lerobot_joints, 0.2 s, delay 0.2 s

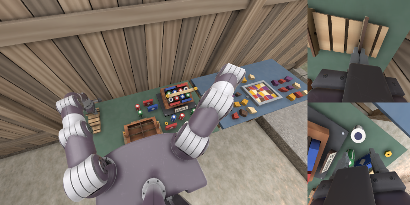R joints 54 56 20 81 0 22 -8, 313 -540 100, 0 0 -100, -72 -69 0, 57. L joints 15 92 -10 57 0 40 75, 568 321 40, 0 0 -100, 100 0 0, 5. Torso joints 886. Base. Camera 9 -22 906, 49 -16 -85, -31 -95 0
{"right_j1.pos": 54.4, "right_j2.pos": 56.0, "right_j3.pos": 20.5, "right_j4.pos": 81.0, "right_j5.pos": -0.1, "right_j6.pos": 22.3, "right_j7.pos": -8.0, "right_grip.pos": 61, "left_j1.pos": 14.7, "left_j2.pos": 92.4, "left_j3.pos": -9.7, "left_j4.pos": 56.7, "left_j5.pos": -0.1, "left_j6.pos": 40.4, "left_j7.pos": 75.3, "left_grip.pos": 6, "t1.pos": 885.6, "forward.pos": 0.0, "left.pos": 0.0, "turn_left.pos": 0.0}

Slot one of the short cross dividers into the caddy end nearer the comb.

{"right_j1.pos": 54.5, "right_j2.pos": 56.0, "right_j3.pos": 20.5, "right_j4.pos": 81.0, "right_j5.pos": -0.1, "right_j6.pos": 22.3, "right_j7.pos": -8.0, "right_grip.pos": 61, "left_j1.pos": 12.6, "left_j2.pos": 78.5, "left_j3.pos": -6.8, "left_j4.pos": 72.6, "left_j5.pos": 0.3, "left_j6.pos": 36.1, "left_j7.pos": 71.1, "left_grip.pos": 0, "t1.pos": 885.6, "forward.pos": -0.1, "left.pos": -0.1, "turn_left.pos": 0.0}
